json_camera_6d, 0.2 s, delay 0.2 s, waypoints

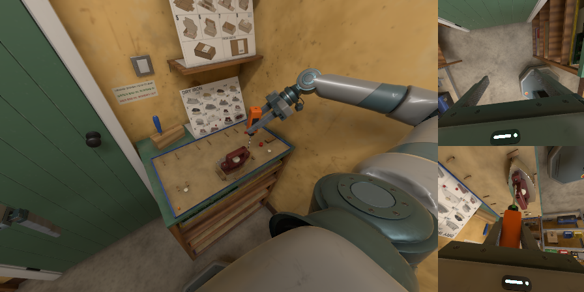R 127 -82 622, -71 54 45, 7 70 -71, 42. L -534 278 399, 0 72 70, 83 -39 40, 128. Base. Head -34 44. Camera 621, 0 -71 -70
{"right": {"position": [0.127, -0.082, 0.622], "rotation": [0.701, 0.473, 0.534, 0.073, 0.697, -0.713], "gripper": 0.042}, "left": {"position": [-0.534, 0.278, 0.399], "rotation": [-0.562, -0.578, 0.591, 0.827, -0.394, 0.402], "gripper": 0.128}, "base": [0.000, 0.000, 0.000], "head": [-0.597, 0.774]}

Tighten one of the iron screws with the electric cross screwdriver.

{"right": {"position": [0.127, -0.072, 0.632], "rotation": [0.703, 0.471, 0.533, 0.072, 0.698, -0.712], "gripper": 0.032}, "left": {"position": [-0.535, 0.278, 0.399], "rotation": [-0.563, -0.579, 0.591, 0.827, -0.394, 0.402], "gripper": 0.128}, "base": [0.000, 0.000, -0.001], "head": [-0.596, 0.774]}
